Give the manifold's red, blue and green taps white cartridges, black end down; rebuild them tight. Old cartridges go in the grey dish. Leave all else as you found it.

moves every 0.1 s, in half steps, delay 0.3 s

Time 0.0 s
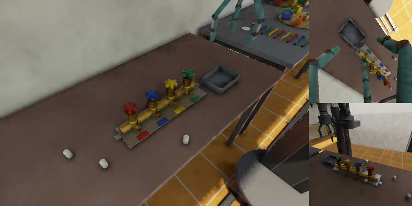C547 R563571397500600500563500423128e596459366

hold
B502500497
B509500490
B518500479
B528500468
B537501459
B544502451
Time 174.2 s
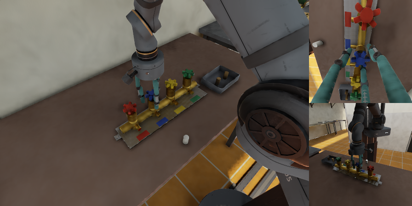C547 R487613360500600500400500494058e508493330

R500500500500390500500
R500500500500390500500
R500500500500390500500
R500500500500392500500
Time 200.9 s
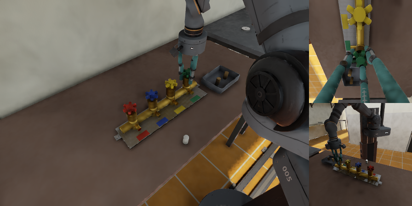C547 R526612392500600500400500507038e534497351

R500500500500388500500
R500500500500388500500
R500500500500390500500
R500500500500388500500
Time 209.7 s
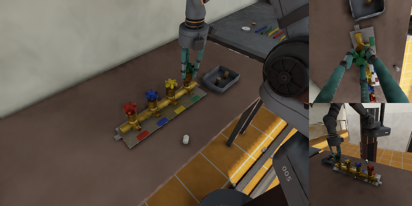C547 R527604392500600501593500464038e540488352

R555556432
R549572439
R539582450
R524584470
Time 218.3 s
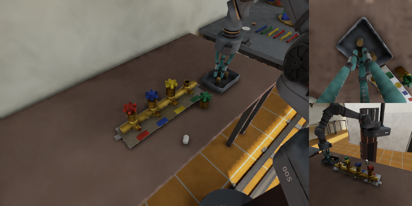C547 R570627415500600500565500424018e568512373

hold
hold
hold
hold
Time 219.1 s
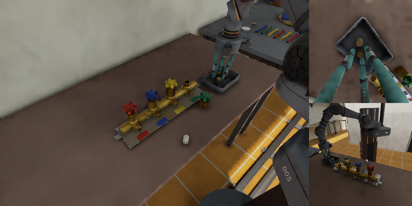C547 R570627415500600500565500424036e568511373

R465444441500514500500
R454466420500516500500
R444484409497516499500
R443494405497516499500
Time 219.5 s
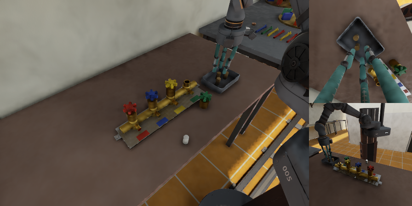C547 R567615410500600501562501422036e567502368

R444498404498516501500
R444498404498516501500
R444498404498516501500
R444500404497516499500
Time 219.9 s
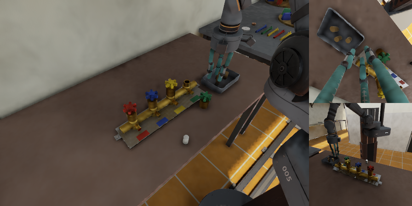C547 R556612390500600501552501415036e558490357

R444500404497516499500
R445500406498516501500
R445498406498516501500
R445498406498514501500
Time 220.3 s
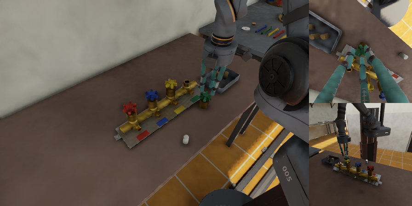C547 R544611370500600501541501409036e548484347

R445500406498514501500e444490444
R445502406497516499500e442498427
R445506406497516499500e442504419
R446514408498516501500e447510429
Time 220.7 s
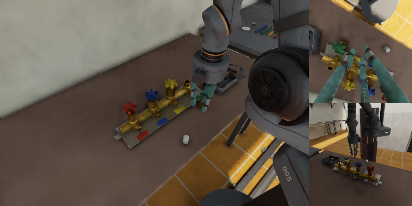C547 R532611349500600501531501405036e537480337

R459522426498512501500
R474528457500508500500
R487524482500506500500
R495512493
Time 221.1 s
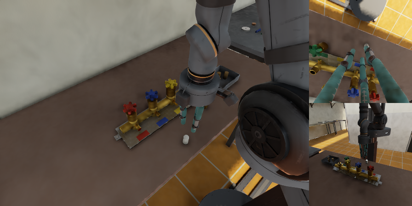C547 R520613329500600501519501402036e525481321

R499502498
hold
hold
R500512500
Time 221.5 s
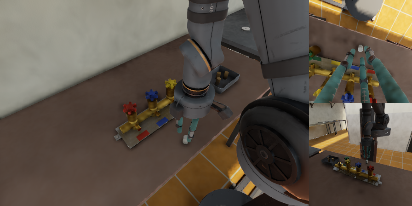C547 R518617325500600501515501401036e520484319

R499528503
R499538503
R501540502
R500532500
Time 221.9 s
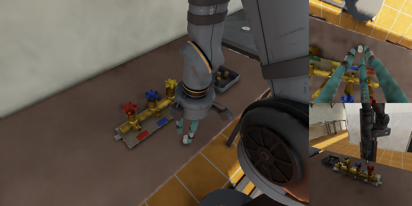C547 R518619325500600500515500401036e520485320

R500520500
R500510500500500500500
hold
hold
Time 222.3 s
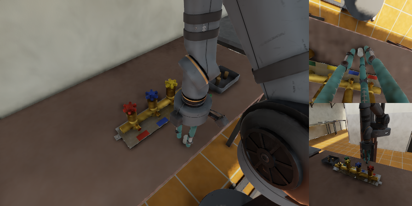C547 R518627325500600500515500401036e518493326

hold
R500500500500500500464
hold
hold
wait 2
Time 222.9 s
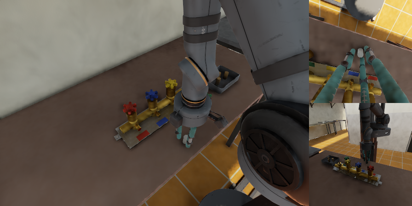C547 R518627325500600500515500401036e518494327

hold
hold
hold
R500488500
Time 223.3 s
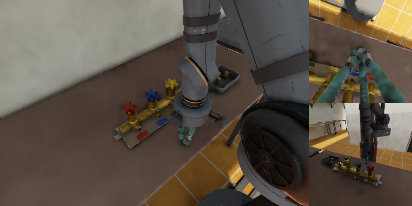C547 R518627325500600500515500401018e518494327

R500464500e511466465
R501436502e522440440
R502412505
R503400516e533424416
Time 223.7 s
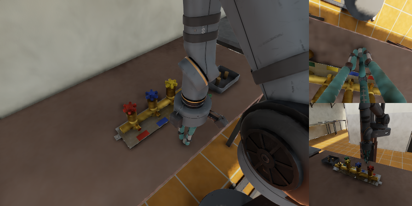C547 R518626325500600500515500401018e518493326

R505400531e535440412
R508406547e531460436
R509418564e524476474
R511442585499500498500e517492519
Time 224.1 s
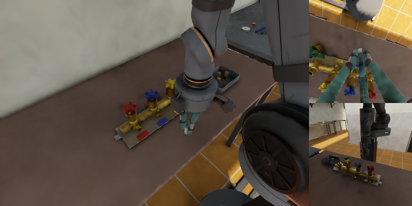C547 R518609327500600501516501401018e524478311

R512470602
R514490610
R514498610
R516500609
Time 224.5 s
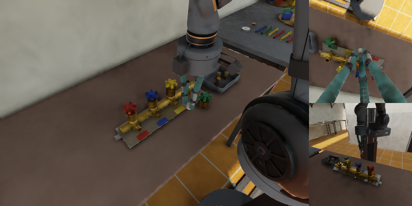C547 R520591340500600500515500401018e529472303

R516502609
R515510607
R514522605
R511542594
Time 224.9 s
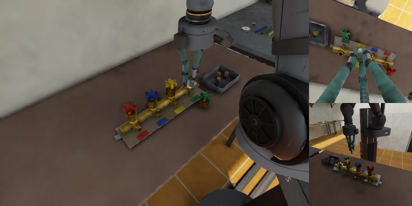C547 R523590363501600499516499401018e531477320

R508564573
R506572548
R503558521
R500536504
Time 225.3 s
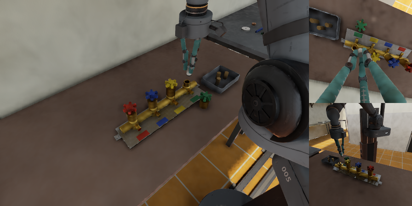C547 R526595385501600499516499401018e534487339

hold
R500504500
hold
R500500500
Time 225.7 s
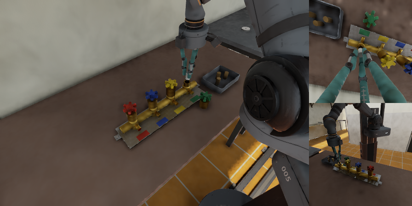C547 R526607392500600500516500401018e534495347

R499502498
R499506498
R500510500
R500512500
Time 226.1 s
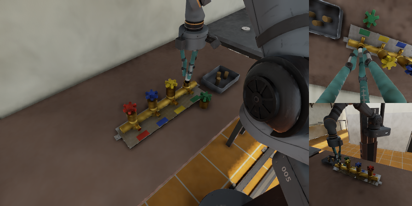C547 R526607392500600500516500401018e534495347

R500512500
R500512500
R500512500
R500516500
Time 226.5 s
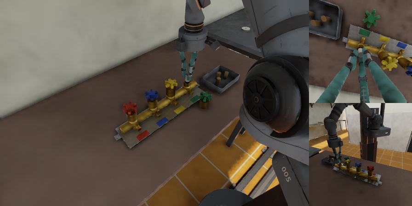C547 R526609392500600500516500401018e534496348

R500518500
R500518500
R500518500
R500518500
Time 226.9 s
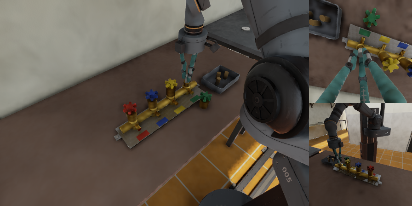C547 R526611392500600500516500401018e533498349

R500518500
R500518500
R500518500
R500522500
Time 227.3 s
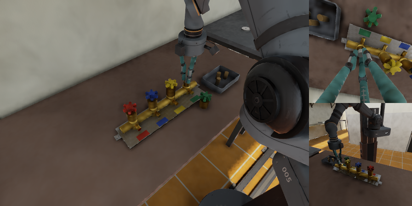C547 R526614392500600500515500401018e533499350

R499502503500500500500
R498502501
hold
hold
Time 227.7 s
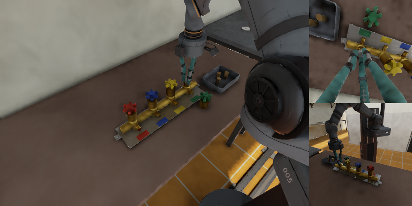C547 R526614392500600501515501401018e533500350

hold
hold
R500500500
hold
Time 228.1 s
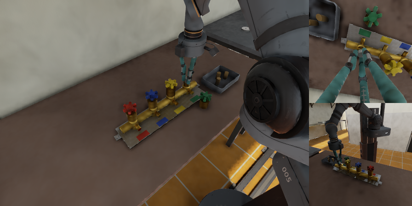C547 R526614392500600500515501401018e533500350

hold
hold
hold
R500500500500500500540
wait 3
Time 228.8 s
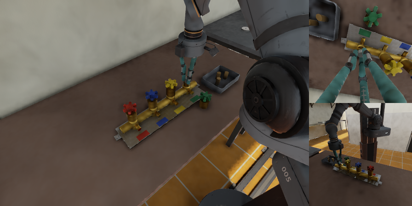C547 R526614392500600500515500401018e533499350

hold
hold
hold
hold
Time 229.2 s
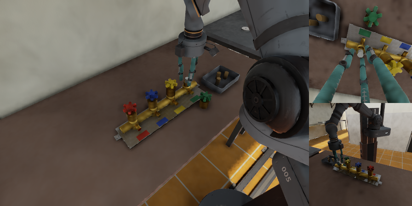C547 R526614392500600500515500401046e533499350

R500492500
R500474500
R507460490
R520454476
